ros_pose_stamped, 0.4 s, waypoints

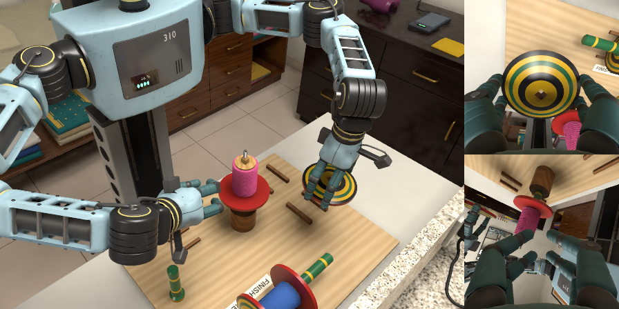R 432 -118 216, -33 80 -50, -79 -53 -31, 17, tips 19 -18 130, 19 15 128, -19 14 128, -19 -15 128. L 553 123 176, -7 -1 -100, 22 -98 -1, 106, tips 19 60 131, 19 -62 131, -19 -61 131, -19 59 131. Base. Camera 831 -404 769, -55 49 -68, 66 75 1
right_pose: {position: {x: 0.4324, y: -0.1176, z: 0.2165}, orientation: {x: -0.796, y: 0.340, z: 0.359, w: 0.349}}
right_gripper: {position: 0.0168}
right_thumb: {thumb_x: 0.0186, thumb_y: -0.0185, thumb_z: 0.1295}
right_index: {index_x: 0.0186, index_y: 0.0146, index_z: 0.1283}
right_middle: {middle_x: -0.0186, middle_y: 0.0142, middle_z: 0.1283}
right_ring: {ring_x: -0.0186, ring_y: -0.0147, ring_z: 0.1281}
left_pose: {position: {x: 0.5528, y: 0.1228, z: 0.1758}, orientation: {x: 0.993, y: 0.112, z: -0.038, w: 0.001}}
left_gripper: {position: 0.1062}
left_thumb: {thumb_x: 0.0190, thumb_y: 0.0602, thumb_z: 0.1312}
left_index: {index_x: 0.0186, index_y: -0.0622, index_z: 0.1310}
left_middle: {middle_x: -0.0186, middle_y: -0.0613, middle_z: 0.1306}
left_ring: {ring_x: -0.0186, ring_y: 0.0594, ring_z: 0.1310}
base: {forward: 0.0000, left: 0.0000, turn_left: 0.000}

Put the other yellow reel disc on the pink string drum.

right_pose: {position: {x: 0.4422, y: -0.1780, z: 0.2050}, orientation: {x: -0.963, y: 0.154, z: 0.162, w: 0.148}}
right_gripper: {position: 0.0311}
right_thumb: {thumb_x: 0.0186, thumb_y: -0.0243, thumb_z: 0.1313}
right_index: {index_x: 0.0186, index_y: 0.0237, index_z: 0.1313}
right_middle: {middle_x: -0.0186, middle_y: 0.0241, middle_z: 0.1314}
right_ring: {ring_x: -0.0186, ring_y: -0.0236, ring_z: 0.1312}
left_pose: {position: {x: 0.4972, y: 0.0729, z: 0.2663}, orientation: {x: 0.965, y: 0.262, z: -0.018, w: 0.000}}
left_gripper: {position: 0.0912}
left_thumb: {thumb_x: 0.0186, thumb_y: 0.0498, thumb_z: 0.1334}
left_index: {index_x: 0.0186, index_y: -0.0465, index_z: 0.1347}
left_middle: {middle_x: -0.0186, middle_y: -0.0433, middle_z: 0.1337}
left_ring: {ring_x: -0.0186, ring_y: 0.0424, ring_z: 0.1338}
base: {forward: -0.0001, left: -0.0001, turn_left: 0.000}
